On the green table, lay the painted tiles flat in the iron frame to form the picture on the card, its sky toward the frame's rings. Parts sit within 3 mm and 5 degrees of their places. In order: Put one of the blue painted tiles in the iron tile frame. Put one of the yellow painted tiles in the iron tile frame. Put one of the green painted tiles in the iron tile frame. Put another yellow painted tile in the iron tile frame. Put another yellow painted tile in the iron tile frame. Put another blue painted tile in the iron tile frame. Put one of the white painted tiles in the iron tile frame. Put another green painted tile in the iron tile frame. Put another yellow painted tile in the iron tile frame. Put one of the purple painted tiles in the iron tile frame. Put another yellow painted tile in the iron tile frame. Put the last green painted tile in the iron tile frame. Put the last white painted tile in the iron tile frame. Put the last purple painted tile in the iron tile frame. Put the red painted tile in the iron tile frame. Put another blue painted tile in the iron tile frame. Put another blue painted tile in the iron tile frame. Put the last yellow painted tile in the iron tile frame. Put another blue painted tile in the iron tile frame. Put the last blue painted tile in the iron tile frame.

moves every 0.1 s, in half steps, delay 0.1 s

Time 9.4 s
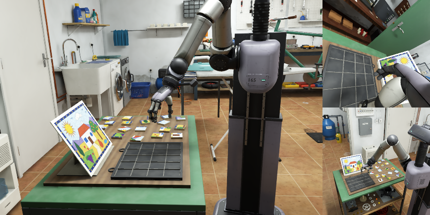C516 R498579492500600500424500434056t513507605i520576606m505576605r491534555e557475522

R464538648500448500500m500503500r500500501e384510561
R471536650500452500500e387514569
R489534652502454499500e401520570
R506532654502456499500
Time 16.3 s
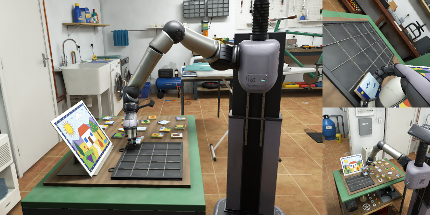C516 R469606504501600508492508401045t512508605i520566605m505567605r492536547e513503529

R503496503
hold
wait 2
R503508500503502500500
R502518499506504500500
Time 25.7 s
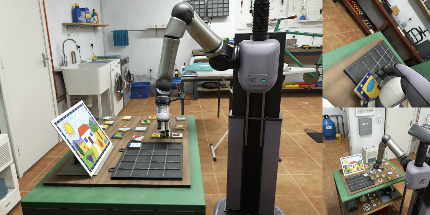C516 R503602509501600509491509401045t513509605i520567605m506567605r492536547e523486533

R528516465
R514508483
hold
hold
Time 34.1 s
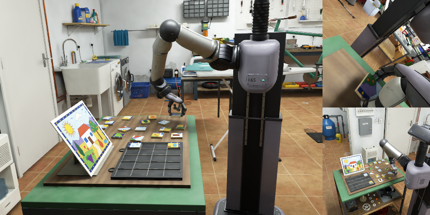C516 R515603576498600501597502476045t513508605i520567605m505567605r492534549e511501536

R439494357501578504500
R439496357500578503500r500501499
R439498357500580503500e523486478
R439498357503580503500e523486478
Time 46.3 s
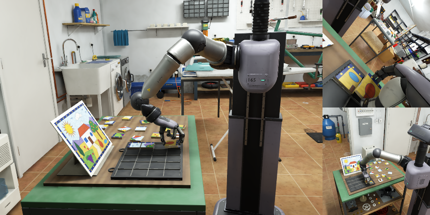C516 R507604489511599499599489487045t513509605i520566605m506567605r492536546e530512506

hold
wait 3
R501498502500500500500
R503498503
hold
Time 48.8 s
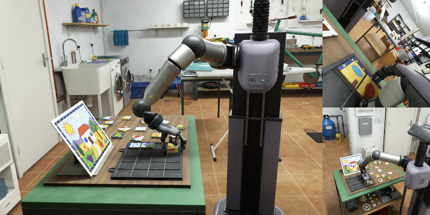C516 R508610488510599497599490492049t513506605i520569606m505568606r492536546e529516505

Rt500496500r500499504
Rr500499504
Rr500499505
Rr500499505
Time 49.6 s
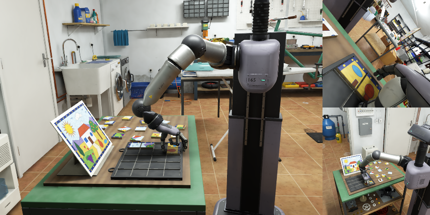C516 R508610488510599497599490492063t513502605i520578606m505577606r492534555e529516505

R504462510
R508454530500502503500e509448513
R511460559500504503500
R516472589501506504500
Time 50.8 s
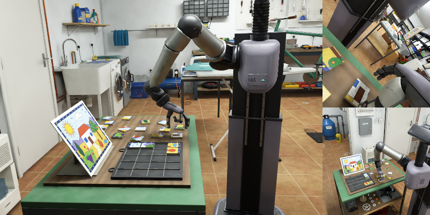C516 R515602533503600498598496481063t513502605i520578606m505577606r492534555e527498516

R522522611504508505500
R517526586
R512522556503504503500
R506514529
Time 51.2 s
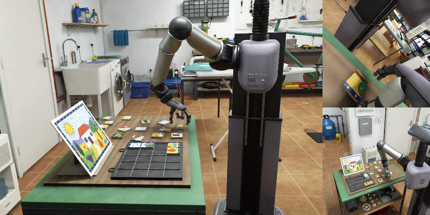C516 R518605553501600499597499476063t513502605i520578606m505577606r492534555e518500523

hold
R503500503
hold
hold
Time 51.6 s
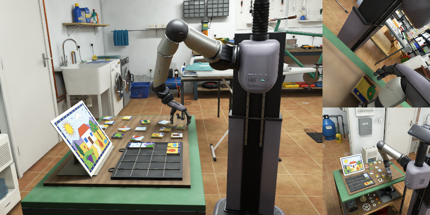C516 R519607557500600500597500475063t513502605i520578606m505577606r492534555e516502525

R502512499500498500500
R500524497
R500528497
R500522497
R502512499
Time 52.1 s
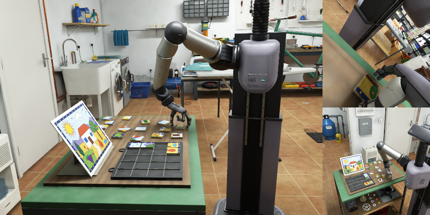C516 R519610557500600500597500476063t513502605i520578606m505577606r492534555e515504525

hold
hold
R503500500
hold
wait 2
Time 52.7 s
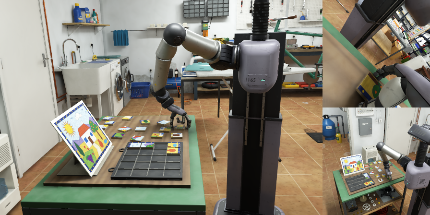C516 R519612557500600500597500476063t513502605i520578606m505577606r492534555e514505526

Rt500503500i500497500m500496500
Rt500511500i500489500m500489500
hold
Rt500501500i500501500m500499500
Rt500504500i499501500m500499499r500500499
Rt501509499i499498500m500497499r500500497
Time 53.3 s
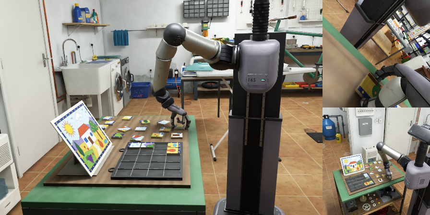C516 R519612557500600500597500476048t513509605i520570606m505569606r492534555e514505526

Rt501512499i499494500m500494499
Ri500494499m500493499
R502496499t500510499i500493499m500492499r500500498
R502486499r500500498
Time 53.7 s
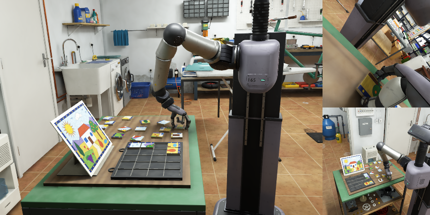C516 R519612557500600500597500476046t513511605i519570606m505570605r492534553e514505526

R500474497t500511499r500500498
R497464487501510502500i500495500r500500498
R489458472501520502500
R481460450501536502500r500500498
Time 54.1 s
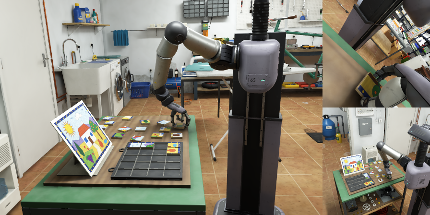C516 R519609556500600500597500475045t513510605i520569605m505569605r492534550e516503525

R474464433501550504500e524466497
R468474417501562504500e523468499
R464482407501570504500r500501499e521474497
R460490399503574503500e522480494
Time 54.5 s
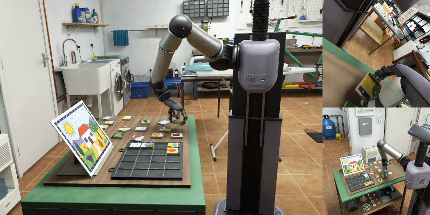C516 R514603546498600501587502450045t513510605i520569605m505569605r492534549e520497524

R459494398503574503500
R458496396503576503500
R459496398503576503500r499501499
R459498398503576503500
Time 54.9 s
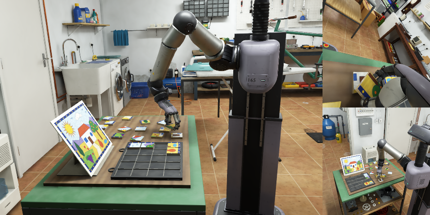C516 R507602529498600505558505418045t513510605i520569605m505569605r492535548e524494522

R460500399503574503500
R463506405504570502500
R466514415504562502500
R474520433504550502500
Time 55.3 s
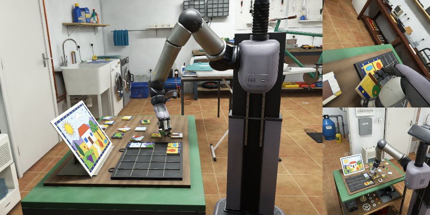C516 R500602512499600508517508402045t513510605i520569605m505569605r491536547e529493518

R481524453501536502500
R489518472501522502500
hold
hold
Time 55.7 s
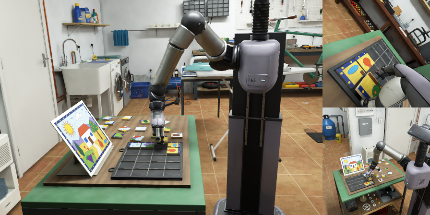C516 R496605502501600510493510401045t513510605i520569605m505569605r491536547e530496515

hold
R503498500498500501500
hold
hold
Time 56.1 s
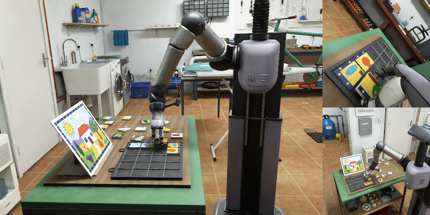C516 R496606502501600510491510401045t513510605i520569605m505569605r491536547e531496514

hold
R501508502500496503500
R503516503497494505500
R503520503
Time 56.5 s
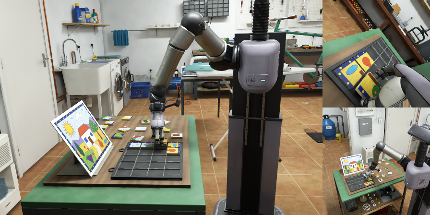C516 R496607502500600509492509401045t513510605i520569605m505569605r491536547e530496514

R501516502
R501510502
hold
R503500500
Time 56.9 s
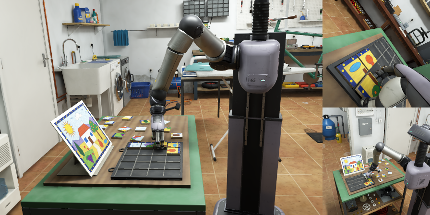C516 R496610502498600508494508400045t513510605i520569605m505569605r491536547e529499514

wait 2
Rt500506500i500498500m500497500
Rt501500500i500499500m500499500
Rt500498500i500502500m500501500
Rt500497500i500503500m500503500
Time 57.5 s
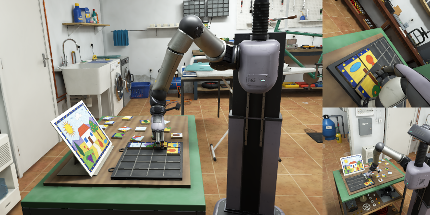C516 R496610502498600508494508400047t513510605i520569605m505569605r491536547e529499514

Rt500497500i500504500m500504500
Rt500493500i500507500m500507500r500499502
Rr500499504
Rr501498505
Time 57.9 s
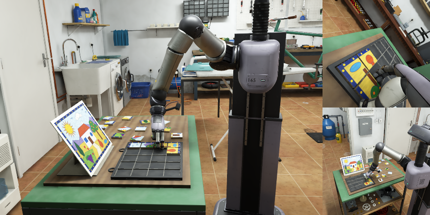C516 R496610502498600508494508400055t513506605i520573606m505573606r491536547e529499514

Rr501499505
Rr500499504
Rr500500503
Rr500500502
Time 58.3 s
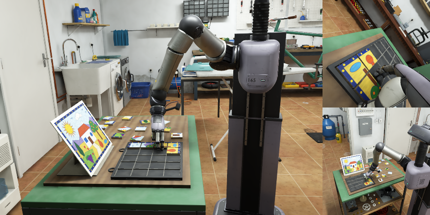C516 R496610502498600508494508400063t513501605i520577606m505577605r492534553e529499514

R502490499
R502476499
R495462510500502500500
R483454526498508501500
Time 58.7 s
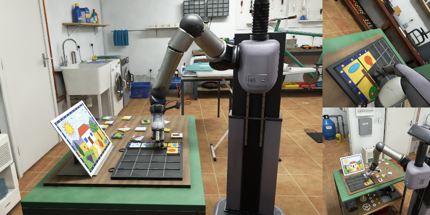C516 R496608502498600508494508400063t513501605i520577605m505577605r492534555e529498514

R465460549497516500500
R447474570497524500500e467486542
R430486590497532500500
R416494605496536498500
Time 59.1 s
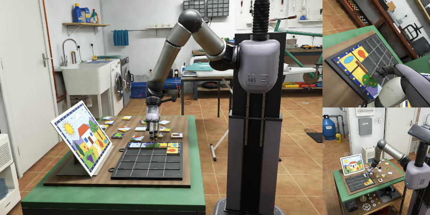C516 R489602511499600507484506402063t513501605i520577605m505577605r492534555e528494519

R411496614494540500500
R408498620496542501500
R408500622496542501500
R408502622496542501500
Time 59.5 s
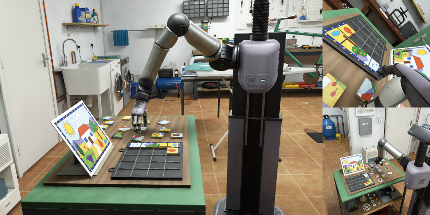C516 R473601530501600504461504408063t513501605i520577605m505577605r492534555e518496528

R412508616496540501500
R419516605497536503500
R431522589497530503500
R448526569497524503500
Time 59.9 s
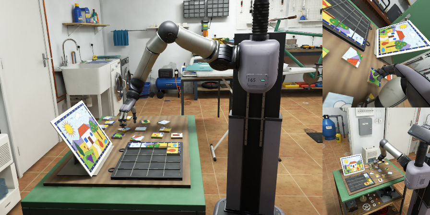C516 R458603549501600501441501419063t513501605i520577605m505577605r492534555e509502539

R467522544498516501500
R483512523
R494504508501504502500
hold
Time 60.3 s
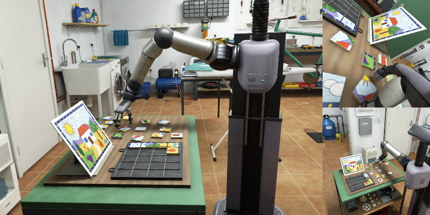C516 R452607557501600500434500425063t513501605i520577605m505577605r492534555e504508545

hold
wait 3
R503498497
R502498496
hold
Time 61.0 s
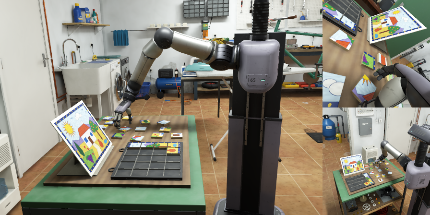C516 R452607557500600500434500425063t513501605i520577605m505577605r492534555e504508545

hold
hold
R503510500
R503522500498498501500
R501526502
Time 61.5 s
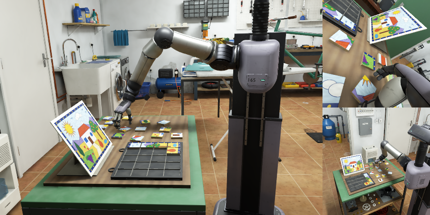C516 R452607556500600500434500425063t513501605i520577605m505577605r492534555e504509545

R501522502
hold
R503504500
hold
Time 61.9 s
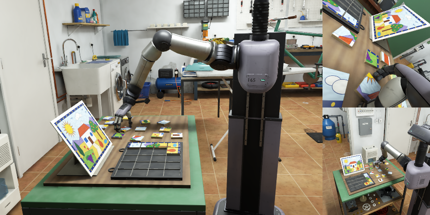C516 R452611557500600499435499424063t513501605i520577605m505577605r492534555e503511547

hold
R502500499503500500500
R502502499
hold
hold
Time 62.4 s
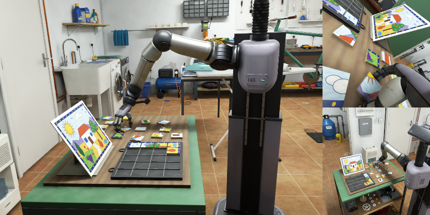C516 R452612557500600500435500424063t513501605i520577605m505577605r492534555e503511546

Rt500503500i500497500m500496500
Rt500511500i500489500m500489500
Ri500489500
Rt499500500i500501500m500499500
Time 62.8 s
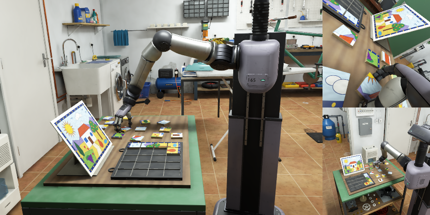C516 R452612556499600500435500424053t513507605i520571606m505573605r492534555e503511546

Rt500502500i500501500m500499500r500500499
Rt500507499i499498499m500499499r500500498
Rt500512499i499493499m500495499
Rr500500498
R503496500t500511499i500493500m500492499r500500498
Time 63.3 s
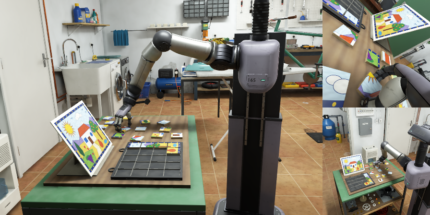C516 R452612556500600500435500424046t513511605i520570605m505570605r492534553e503511546

R503486500i500493500r500500498
R503474497500502500500t501511499r500500498
R509462479500506500500r500500498e515468484
R516458457500512500500
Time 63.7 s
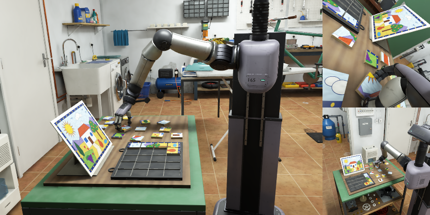C516 R452610556500600501434500425045t513510605i520568605m505569605r492534551e503510546

R522458425500520500500r500500498
R530464400500528500500
R536472376500536500500
R541480364500540500500r500501498
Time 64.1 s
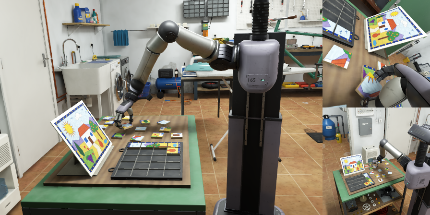C516 R456603543500600500425500434045t513510605i520568605m505568605r492534549e509502538

R544486356500542500500
R546492352500542500500
R546498352500542500500
R547500353500542500500r500501499
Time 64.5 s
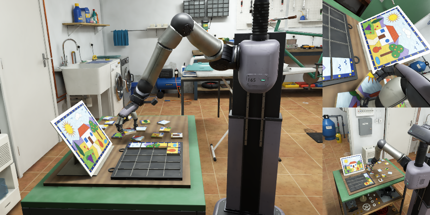C516 R463601519499600501411500454045t513510605i520568605m505568605r492535547e521496523

R546500352498544501500
R548498350498544501500
R548498350498542501500
R547500353498542501500
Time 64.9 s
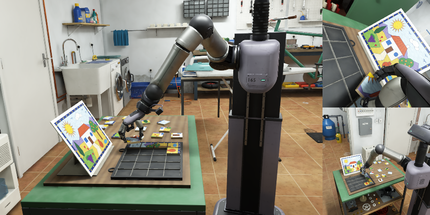C516 R470601493499600500402499479045t513510605i520568605m505568605r492536546e537499508

R544510364498538501500
R540518378499536498500
R532526406499528498500
R525526431500520500500e511552480
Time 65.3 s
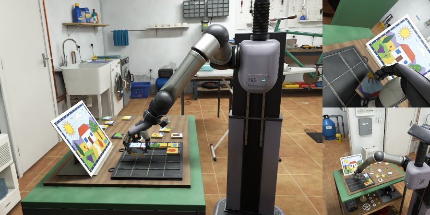C516 R476603470499600500400499501045t513510605i520568605m505568605r492536546e549508498

R516518460498512501500
hold
hold
hold
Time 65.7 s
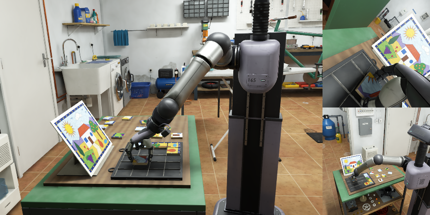C516 R479607463499600500400499509045t513510605i520568605m505568605r492536546e550515496

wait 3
R503496503
hold
R503496503
hold
hold
R505508503503500500500
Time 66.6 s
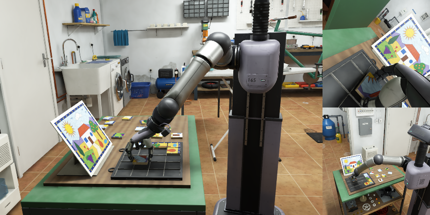C516 R479606464499600500400499509045t513510605i520568605m505568605r492536546e550515496

R507518505504500502500
R507522505
R504516502
R503508500501500502500
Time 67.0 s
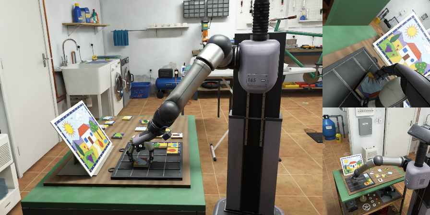C516 R479609464498600501400498509045t513510605i520568605m505568605r492536546e551517495

R501502502
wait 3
Rt500506500i500497500m500497500
Rt500501500i500499500m500499500
R503498500t500498500i500502500m500501500
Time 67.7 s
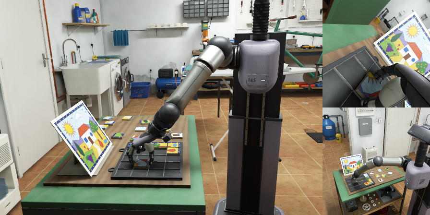C516 R479610464498600502400498508046t513510605i520569605m505569605r492536546e551518494

Rt500497500i500503500m500503500
Rt500497500i500504500m500504500
Rt500493500i500507500m500507500r500499502
Rr500499504
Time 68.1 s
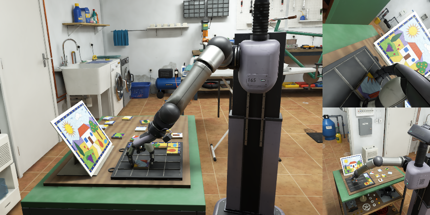C516 R479610464498600502400498509051t513507605i520571605m505571605r492536546e551518494

Rt500496500r500499504
Rr500499505
Rr500499505
hold
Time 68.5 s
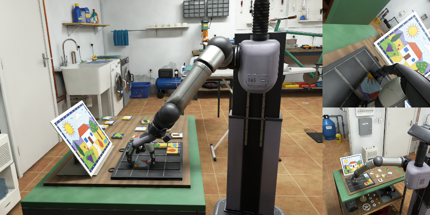C516 R479610464498600502400498509062t513502605i520577605m505577605r492534551e551518494

Rr500500503
R501488502
R501474502
R505460512
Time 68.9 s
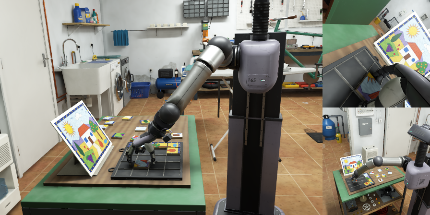C516 R479610464498600502400498508062t513502605i520577605m505577605r492534555e551518494

R509454532
R514458559500502500500
R519468589499504498500
R523480615499506498500
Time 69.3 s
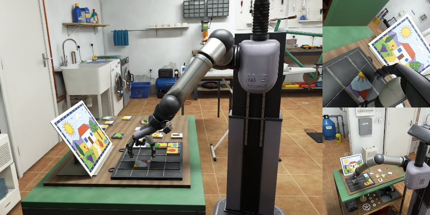C516 R480604468498600502400498509062t513502605i520577605m505577605r492534555e553511496

R526490637499506498500
R529494647500508500500
R530496651500508500500
R530498654499508498500
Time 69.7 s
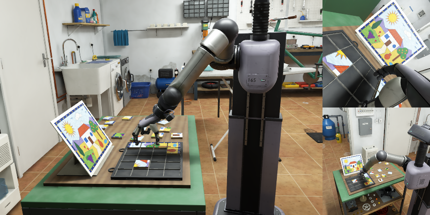C516 R484601490499600501401499512062t513502605i520577605m505577605r492534555e558503498

R530502654499506498500
R528508648499506498500e479502503
R524516635502506499500
R523522612502506499500
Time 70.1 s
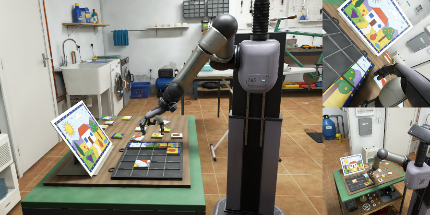C516 R489602516499600500401499516062t513502605i520577605m505577605r492534555e556500500

R521526585
R514522556500504500500
R508514530
R505504512
